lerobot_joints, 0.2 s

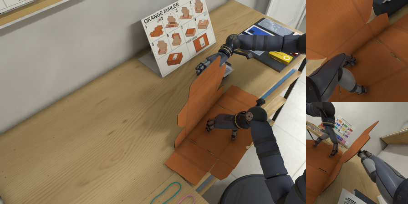R joints 20 39 -27 75 121 -64 -92, 508 -187 931, 14 59 -80, 20 77 60, 30, tips 57 104 74, 27 144 97, 4 153 102, -18 145 97, -39 121 88. L joints 2 14 -50 115 -13 -79 42, 372 13 869, -2 1 -100, -98 18 2, 84, tips 15 3 124, 21 -97 125, 4 -96 126, -12 -97 122, -28 -97 106. Torso joints 827. Base. Camera 327 741 1855, 29 -58 -76, -89 -45 0
{"right_j1.pos": 19.6, "right_j2.pos": 39.4, "right_j3.pos": -27.2, "right_j4.pos": 75.1, "right_j5.pos": 120.7, "right_j6.pos": -64.2, "right_j7.pos": -92.5, "right_grip.pos": 31, "right_thumb_x.pos": 57.3, "right_thumb_y.pos": 103.5, "right_thumb_z.pos": 74.0, "right_index_x.pos": 27.2, "right_index_y.pos": 143.5, "right_index_z.pos": 96.5, "right_middle_x.pos": 3.9, "right_middle_y.pos": 152.8, "right_middle_z.pos": 102.0, "right_ring_x.pos": -17.9, "right_ring_y.pos": 144.7, "right_ring_z.pos": 97.1, "right_little_x.pos": -39.4, "right_little_y.pos": 120.8, "right_little_z.pos": 88.0, "left_j1.pos": 2.2, "left_j2.pos": 13.6, "left_j3.pos": -50.4, "left_j4.pos": 114.7, "left_j5.pos": -13.4, "left_j6.pos": -79.0, "left_j7.pos": 42.1, "left_grip.pos": 88, "left_thumb_x.pos": 15.0, "left_thumb_y.pos": 3.0, "left_thumb_z.pos": 124.3, "left_index_x.pos": 21.1, "left_index_y.pos": -96.5, "left_index_z.pos": 125.2, "left_middle_x.pos": 4.0, "left_middle_y.pos": -95.9, "left_middle_z.pos": 125.7, "left_ring_x.pos": -12.4, "left_ring_y.pos": -96.9, "left_ring_z.pos": 121.6, "left_little_x.pos": -28.1, "left_little_y.pos": -97.5, "left_little_z.pos": 105.9, "t1.pos": 826.6, "forward.pos": 0.0, "left.pos": 0.0, "turn_left.pos": 0.0}

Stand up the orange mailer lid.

{"right_j1.pos": 23.4, "right_j2.pos": 38.5, "right_j3.pos": -25.7, "right_j4.pos": 64.1, "right_j5.pos": 121.9, "right_j6.pos": -71.1, "right_j7.pos": -97.5, "right_grip.pos": 32, "right_thumb_x.pos": 57.3, "right_thumb_y.pos": 103.5, "right_thumb_z.pos": 75.0, "right_index_x.pos": 27.2, "right_index_y.pos": 143.6, "right_index_z.pos": 96.5, "right_middle_x.pos": 3.9, "right_middle_y.pos": 152.9, "right_middle_z.pos": 101.9, "right_ring_x.pos": -17.8, "right_ring_y.pos": 144.7, "right_ring_z.pos": 97.0, "right_little_x.pos": -40.3, "right_little_y.pos": 122.5, "right_little_z.pos": 85.4, "left_j1.pos": 2.4, "left_j2.pos": 13.4, "left_j3.pos": -50.1, "left_j4.pos": 113.5, "left_j5.pos": -12.2, "left_j6.pos": -79.1, "left_j7.pos": 41.8, "left_grip.pos": 89, "left_thumb_x.pos": 14.7, "left_thumb_y.pos": 2.9, "left_thumb_z.pos": 123.9, "left_index_x.pos": 21.2, "left_index_y.pos": -96.5, "left_index_z.pos": 125.2, "left_middle_x.pos": 4.7, "left_middle_y.pos": -98.0, "left_middle_z.pos": 127.0, "left_ring_x.pos": -12.4, "left_ring_y.pos": -97.2, "left_ring_z.pos": 121.6, "left_little_x.pos": -28.1, "left_little_y.pos": -97.8, "left_little_z.pos": 105.7, "t1.pos": 826.1, "forward.pos": 0.0, "left.pos": 0.0, "turn_left.pos": 0.0}
